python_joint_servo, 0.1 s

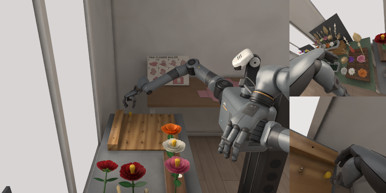R joints 87 87 -110 86 77 -34 51, 652 -523 97, 0 0 -100, 94 -34 0, 36, tips 17 20 124, 26 73 124, 6 73 125, -13 40 67. L joints 106 136 -58 103 -84 107 -155, 299 478 472, 0 0 -100, -82 -58 -1, 96, tips 17 13 122, 29 -106 123, 6 -107 125, -18 -107 121. Torso joints 583. Base. Camera 594 1067 910, -3 -91 -42, -100 4 -1
right.servo_j([1.520, 1.518, -1.924, 1.506, 1.348, -0.589, 0.885])
right.gripper.move(0.036)
right.move_thumb(0.017, 0.020, 0.124)
right.move_index(0.026, 0.073, 0.124)
right.move_middle(0.006, 0.073, 0.125)
right.move_ring(-0.013, 0.040, 0.067)
left.servo_j([1.854, 2.366, -1.006, 1.804, -1.473, 1.864, -2.702])
left.gripper.move(0.096)
left.move_thumb(0.017, 0.013, 0.122)
left.move_index(0.029, -0.106, 0.123)
left.move_middle(0.006, -0.107, 0.125)
left.move_ring(-0.018, -0.107, 0.121)
torso.move(0.583)
base.move(0.000, 0.000, 0.000)

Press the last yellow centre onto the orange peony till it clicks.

right.servo_j([1.504, 1.510, -1.926, 1.503, 1.331, -0.573, 0.903])
right.move_thumb(0.017, 0.021, 0.124)
left.servo_j([1.854, 2.365, -1.006, 1.804, -1.473, 1.865, -2.701])
